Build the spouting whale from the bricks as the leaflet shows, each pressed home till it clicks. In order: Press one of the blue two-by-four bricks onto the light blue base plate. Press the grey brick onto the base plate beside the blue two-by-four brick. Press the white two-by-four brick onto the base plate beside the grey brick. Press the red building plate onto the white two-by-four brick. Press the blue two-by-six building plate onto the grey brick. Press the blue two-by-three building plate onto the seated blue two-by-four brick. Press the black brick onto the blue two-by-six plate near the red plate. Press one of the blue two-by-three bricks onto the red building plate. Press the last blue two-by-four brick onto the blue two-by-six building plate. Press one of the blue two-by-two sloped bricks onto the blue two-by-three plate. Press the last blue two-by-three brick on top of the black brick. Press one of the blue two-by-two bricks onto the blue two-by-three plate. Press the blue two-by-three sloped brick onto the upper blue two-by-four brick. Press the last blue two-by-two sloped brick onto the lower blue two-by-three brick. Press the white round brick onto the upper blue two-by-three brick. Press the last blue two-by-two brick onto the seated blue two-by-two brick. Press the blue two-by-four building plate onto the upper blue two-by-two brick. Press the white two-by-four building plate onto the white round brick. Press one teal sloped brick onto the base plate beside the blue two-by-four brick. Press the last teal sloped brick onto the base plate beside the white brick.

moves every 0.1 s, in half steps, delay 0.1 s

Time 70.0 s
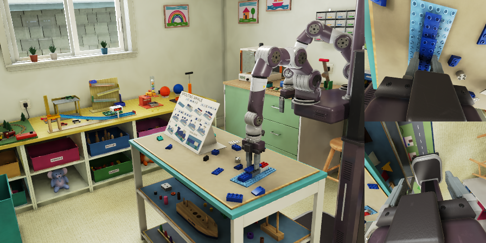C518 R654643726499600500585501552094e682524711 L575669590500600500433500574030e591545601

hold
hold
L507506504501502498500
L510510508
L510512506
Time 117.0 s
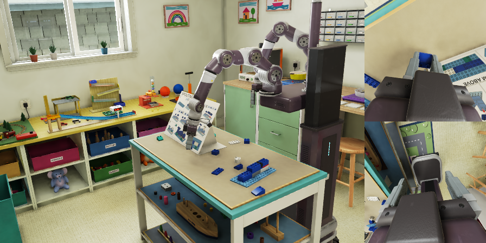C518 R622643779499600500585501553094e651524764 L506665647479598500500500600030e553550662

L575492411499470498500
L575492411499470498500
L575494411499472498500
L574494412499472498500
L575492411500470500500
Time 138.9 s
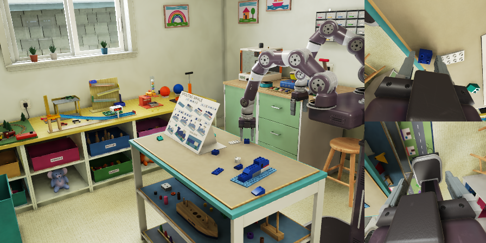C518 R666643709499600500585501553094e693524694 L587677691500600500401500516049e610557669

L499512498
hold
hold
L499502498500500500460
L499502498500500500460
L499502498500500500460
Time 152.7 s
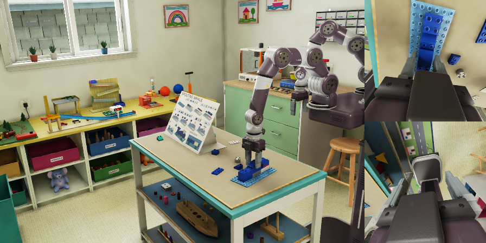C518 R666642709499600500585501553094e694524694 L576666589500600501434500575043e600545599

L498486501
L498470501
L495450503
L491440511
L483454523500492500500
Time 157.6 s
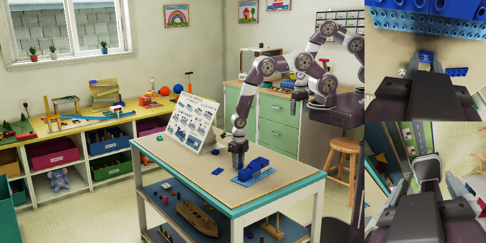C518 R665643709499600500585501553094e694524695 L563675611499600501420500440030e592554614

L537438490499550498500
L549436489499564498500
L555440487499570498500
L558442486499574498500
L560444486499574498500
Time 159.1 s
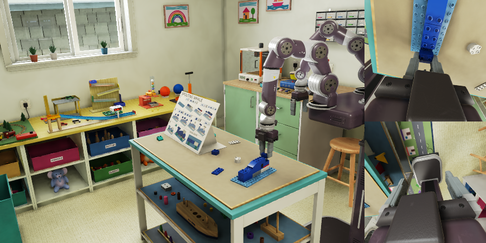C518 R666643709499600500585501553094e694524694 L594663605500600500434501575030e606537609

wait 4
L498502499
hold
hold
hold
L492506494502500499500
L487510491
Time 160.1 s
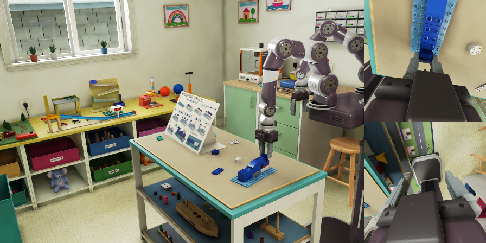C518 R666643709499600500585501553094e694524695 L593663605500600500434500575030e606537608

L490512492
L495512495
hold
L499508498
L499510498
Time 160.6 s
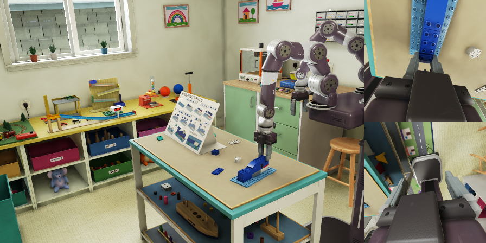C518 R666643709499600500585501553094e694524695 L592664604500600500434500575030e605539607

L499514498
L499520498
L499522498
hold
hold
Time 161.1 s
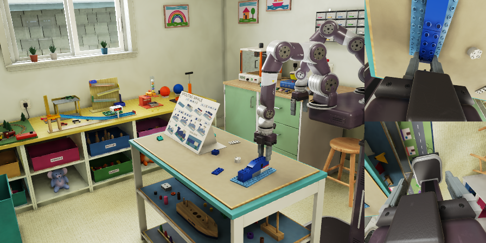C518 R666643709499600500585501553094e693524695 L592665604500600500434500575030e604540607

hold
L499510498
L499502498502500499513
hold
L500502500
hold
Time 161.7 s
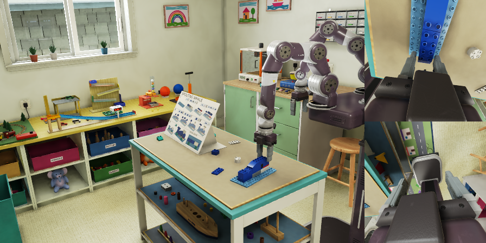C518 R666643709499600500585501553094e694524694 L592665604500600501434499575043e605540607

L498498501
L498484499498500501500
L498468499
L493448504499494502500
L485438512500488500500
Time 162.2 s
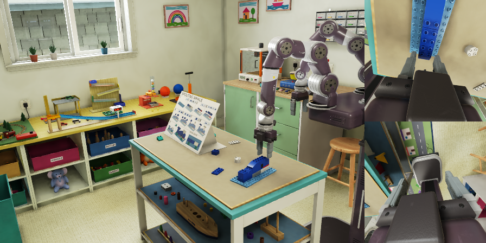C518 R666643709499600500585501553094e694524694 L591658604499600500433500574043e608533608

L471452524502486499500
L457476534502484499506
L445506548500482500500
L437530557499480498500
L430546562502478499500
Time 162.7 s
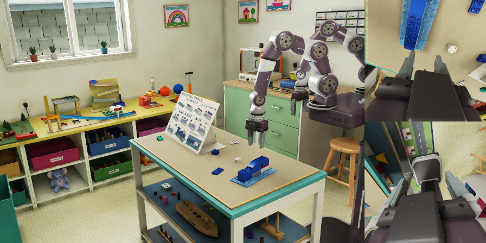C518 R666642709499600500585501553094e694524694 L580653615500600499422501562049e606532617

L428552563502476501500
L430558562502476501500
L437560557502480501500
L455554539502488501500
L475542521501494502500
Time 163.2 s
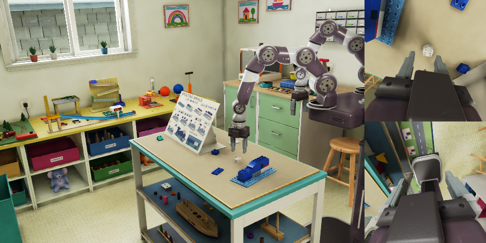C518 R665643709499600500585501553094e694524694 L563667629501600500412501547049e594548627

L488524508501498502500
hold
L499504498
hold
hold
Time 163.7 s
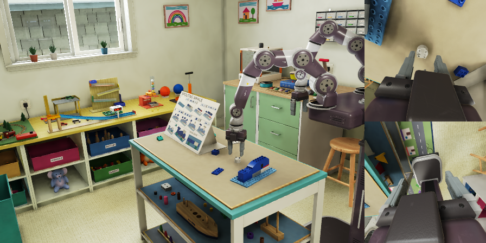C518 R666643709499600500585501553094e694524695 L562670630500600500411500546049e593550628

hold
L505502495
L510502491
L508502492
hold
hold
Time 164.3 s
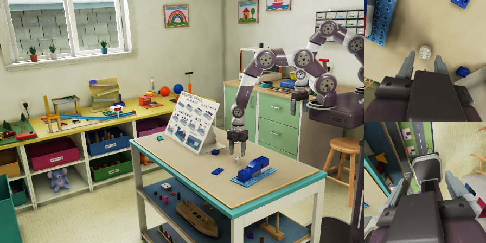C518 R666643709499600500585501553094e694524695 L564670629500600500411500546049e593550627

hold
L499510498
L499520498
L499532498
L499538498499498498500
L499532498
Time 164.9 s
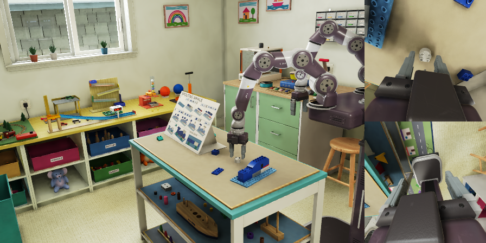C518 R666643709499600500585501553094e694524694 L564676629501600500411501545049e591554627

L498522501
L500514500
hold
hold
L499502498500500500460
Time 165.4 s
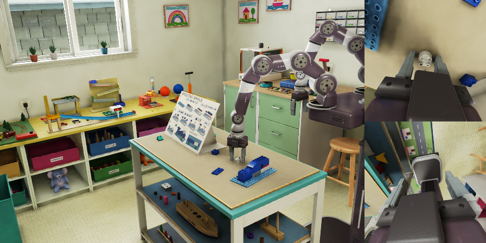C518 R666643709499600500585501553094e694524695 L564678629501600500411501545049e591557627

L499502498500500500460
L498502499500500500460
L498502499500500500490
L499500498500500500490
L501488496502500501490
L505472488502502501500
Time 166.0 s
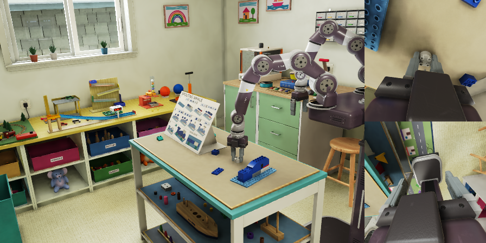C518 R665643709499600500585501553094e694524695 L564677629500600500411500545030e591556627

L519452470500510500500
L531440452499518498500
L543440437499524498500
L551448426499528498500
L551452422498528499500
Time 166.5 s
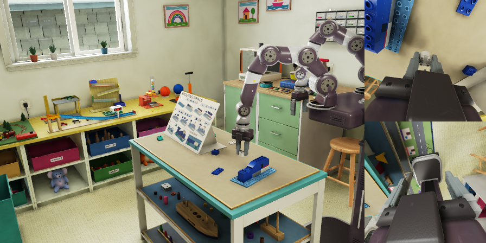C518 R666643709499600500585501553094e693524695 L572663618499600501418499558030e599540617

L551456420498528499500
L550470424499526498500
L544486434499520498500
L529508455499512498500
L514524475
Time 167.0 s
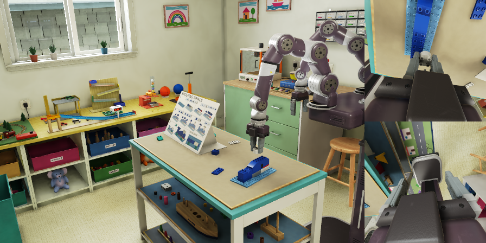C518 R666643709499600500585501553094e694524695 L585655599499600501433499575030e608533606

L504522491
hold
L499502498
hold
hold
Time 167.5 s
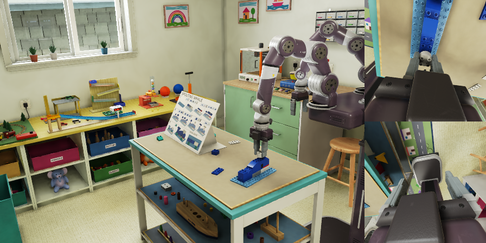C518 R666643709499600500585501553094e694524695 L586657598500600501434499575030e607534605

L499508498498500499500
L499512498
L499514498
L499512498
L499510498
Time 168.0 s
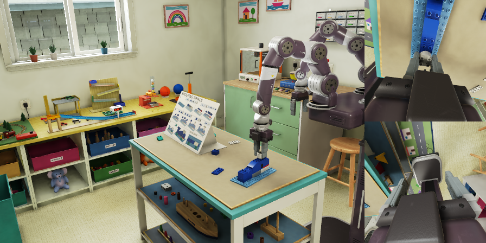C518 R666643709499600500585501553094e694524695 L586659598500600500434501575030e606536605

hold
hold
L499506498
L499510498
L499514498
L499520498
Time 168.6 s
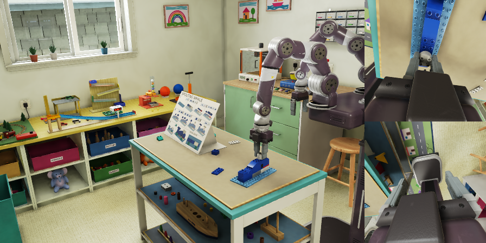C518 R666643709499600500585501553094e693524695 L586660598500600500434500575030e605536604

L500522500
L500520500
hold
hold
L499510498
L500504500500500500513
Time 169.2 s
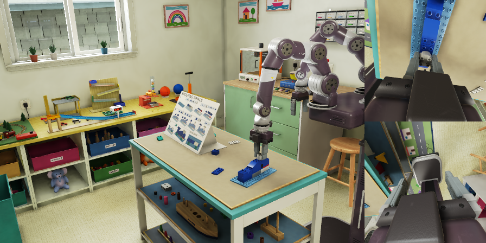C518 R666643709499600500585501553094e693524694 L586660598500600499434500575030e605537604

L500502500
hold
hold
L498498499
L498484499
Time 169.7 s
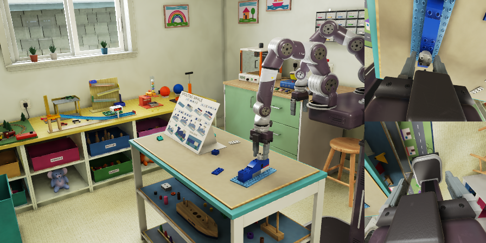C518 R666642709499600500585501553094e694524694 L586660598500600499434500575043e606536605

L498468501
L494446508
L486434516
L474446528500504500500
L465468540500512500506
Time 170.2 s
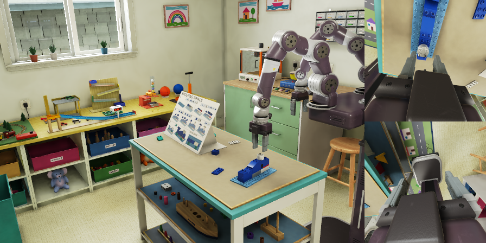C518 R666643709499600500585501553094e693524694 L584647601499600499434500575043e612526609

L453494554497528503500
L441514566496546507500
L435526575495558512500
L433534580495564514500
L431538583498566515500
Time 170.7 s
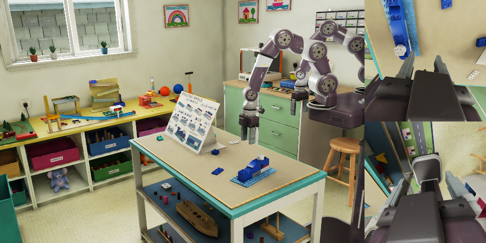C518 R666643709499600500585501553094e694524694 L570648617493600496465501594049e606531621

L429538583500566516500
L429536583502566516500
L430536585504566515500
L430538585504566515500
L432538585506564515500
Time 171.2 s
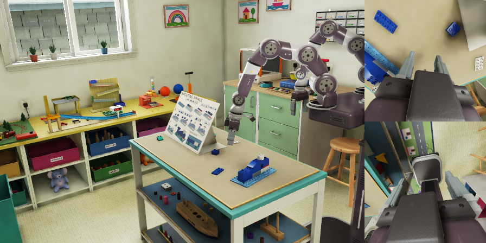C518 R666643709499600500585501553094e694524694 L549658642479598506530500595049e597543632

L436540584508560514500
L440544578508552512500
L457542555506532507500
L474536528
L488522509
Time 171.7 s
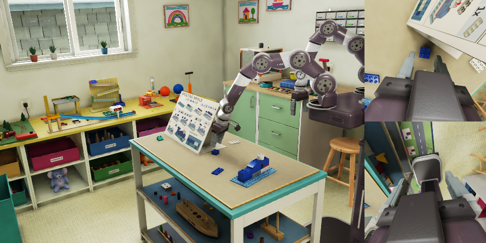C518 R665643709499600500585501553094e694524694 L537667658477595519562500578049e592559637

hold
L498504499
L498504499501500502500
hold
L499502498
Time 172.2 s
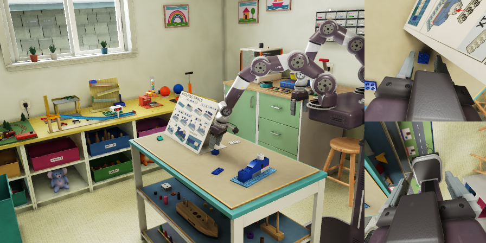C518 R666643709499600500585501553094e694524695 L536669659476595519562500578049e592560637

hold
L504504493
L509504487500498500500
hold
hold
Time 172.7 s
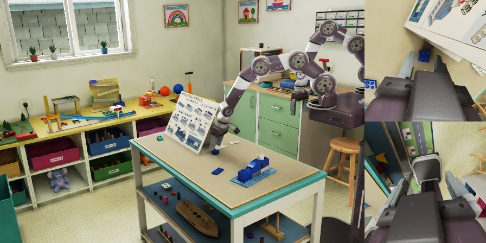C518 R666643709499600500585501553094e694524695 L538669657475595519561500579049e593559637

hold
L501512496
L501520496
L501530498
L499536498
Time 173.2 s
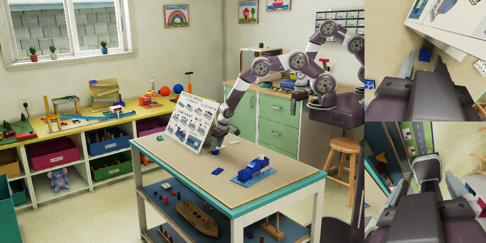C518 R666643709499600500585501553094e694524694 L538672657476595519561500579049e592562637

L499532498
L499524498500500500460
L499514498500500500460
L498506499500500500460
hold
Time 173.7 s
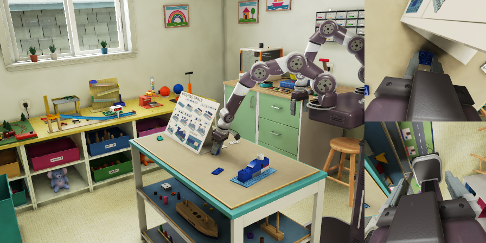C518 R666643709499600500585501553094e694524695 L538677657476595519561500579030e591566637

L499500498
L500488494
L502472483502496499500
L511462456502480499500
L518460427500464500500
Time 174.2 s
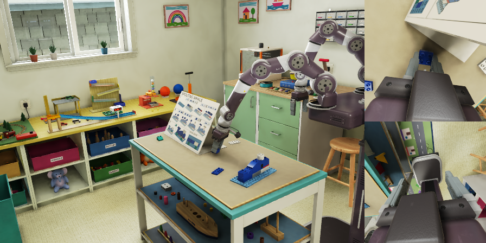C518 R665643709499600500585501553094e694524695 L539672653474595518556500583030e593560634

L524468406499454498500
L526478396499448498500
L529486391499444498500
L529488391498444499500
L530488390498444499500
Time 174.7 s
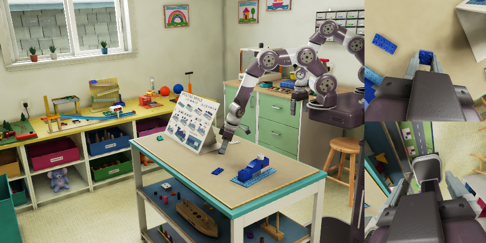C518 R666643709499600500585501553094e694524695 L546664627469595505513499599030e596549623

L530488390500444500500
L532488390500444500500
L534488389498444499500
L532488390498444499500
L533490392498444499500
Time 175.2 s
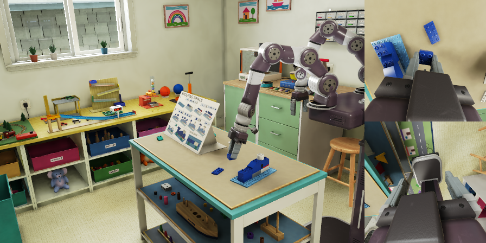C518 R666643709499600500585501553094e694524695 L555660598471595489463499593030e596540609

L531494394500446500500
L531502400500452500500
L521512426498470499500
L513522457498486499500
L505518482
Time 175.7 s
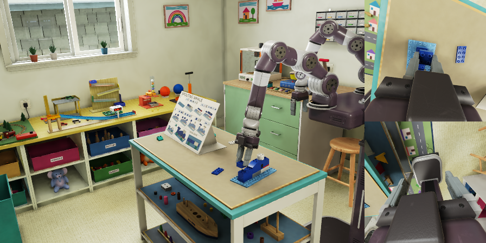C518 R666643709499600500585501553094e694524695 L562660578477595480434500576030e596540598

hold
hold
L498504499
hold
L500510500
L502514499
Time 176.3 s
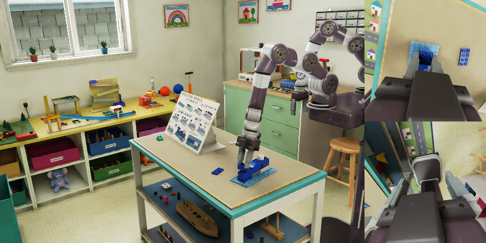C518 R666643709499600500585501553094e694524695 L562661577477595480434500575030e596541597

L500516500
L498514499
L500510500
hold
L499504498
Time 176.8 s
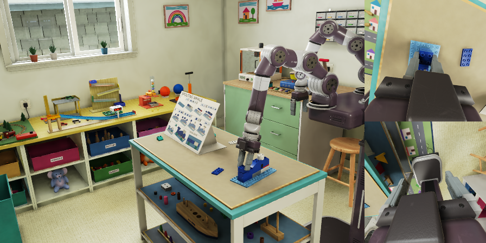C518 R666643709499600500585501553094e694524695 L562663577477595480434500575030e596543597

L499506498
L499510498
L499516498
L499522498
L499526498
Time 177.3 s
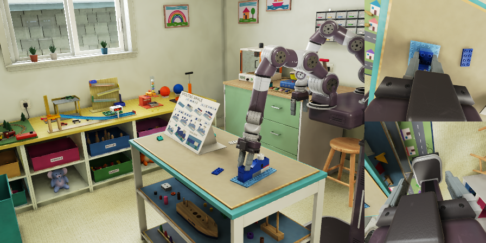C518 R666643709499600500585501553094e693524695 L562664577476595479434500575030e596544597

L499524498
hold
hold
L499514498
L500504500501500498513
L500502500
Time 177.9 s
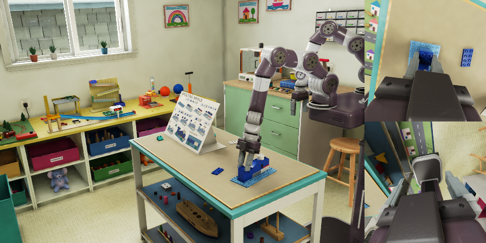C518 R665643709499600500585501553094e693524694 L562664577477595479434501575043e596544597

hold
hold
L498502499
Re498500501 Le511502503
Re496500501 Le518506505
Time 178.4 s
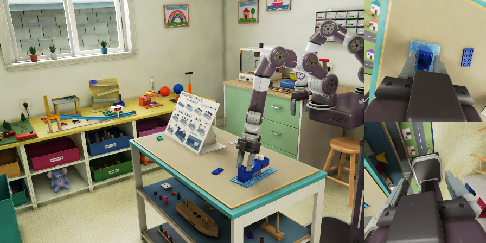C518 R666642709499600500585501553094e693524695 L562664577477595479434501575043e596544597

Re496498501 L498502499e521506507
hold
hold
hold
hold
hold
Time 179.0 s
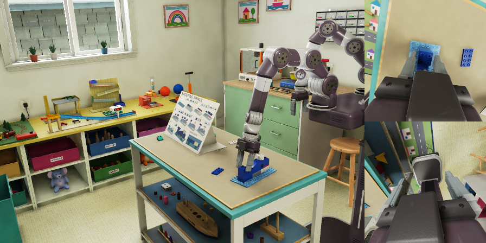C518 R666643709499600500585501553094e693523695 L562664577477595479434501575043e599545598

L498494499
L498480499
L496472499503496497500e502470501
Re504502499 L492470500507494494500e493466496
L490470501508494492500e493468498
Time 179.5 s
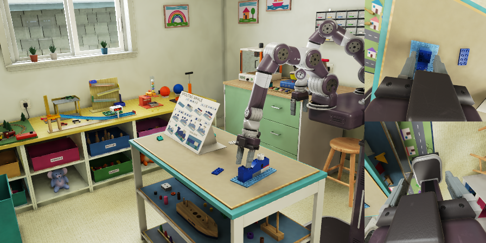C518 R666642709499600500585501553094e693523695 L561658577479596481432500574043e598539598

L494474502508494490506
L486476504508494492500
L483486505507496494500
L484494502
hold
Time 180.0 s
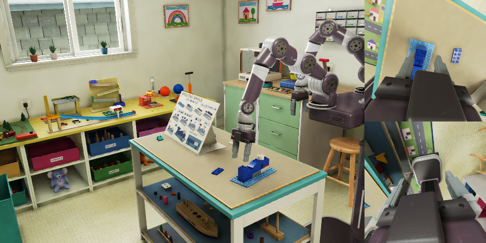C518 R666643709499600500585501553094e693523695 L558652578486598486429500571049e597535598

hold
hold
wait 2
L493502504502502501500
L483502507503506505500
L468498496497514513500
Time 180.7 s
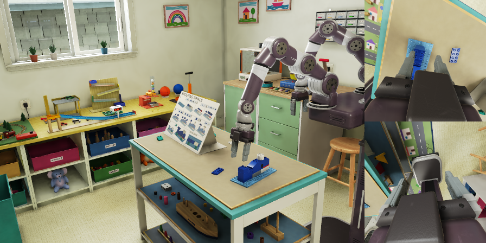C518 R666643709499600500585501553094e693523695 L556652579483598487432497573049e597535598

L457492485489518520500
L459488478484518519500
L467488476483514515500
L471486470480512512500e517508508
L477484461475512509500
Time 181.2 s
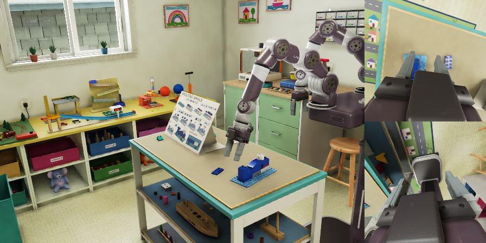C518 R666643709499600500585501553094e693523695 L547648573468592477442500582049e600537599

L483482451470512504500
L494482446466510499500
Re498500501 L506484447467508492500e514510507
L517486450467506486500
L529490453470504479500
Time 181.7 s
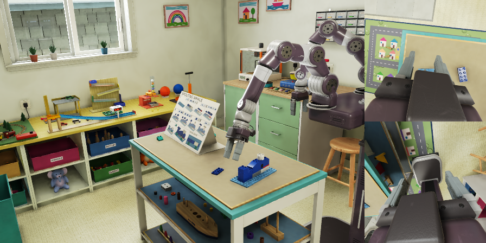C518 R666643709499600500585501553094e693523695 L547643560468584456451525583049e604539600

L539494459474502474500
L543504476484500473500
L536520509504500478500
L524532537521500484500
L519536549527500486500
